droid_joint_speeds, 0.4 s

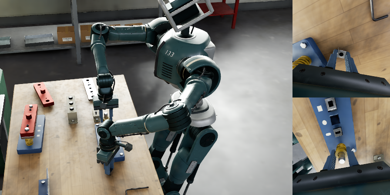R joints 96 9 -108 95 -85 73 1, 405 26 76, 0 0 -100, 99 -11 0, 31. L joints 100 52 -125 98 -87 63 2, 459 293 25, -1 0 -100, 66 75 -1, 24. Torso joints 450. Base. Camera 703 1416 1154, -28 -78 -56, -95 32 2

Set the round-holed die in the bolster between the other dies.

[-0.06, -0.02, -0.04, -0.03, -0.05, -0.04, 0.00, 1.00, 0.00, 0.00, 0.00, -0.01, 0.00, 0.00, 0.00, 1.00, 0.000, 0.000, 0.000, 0.000]
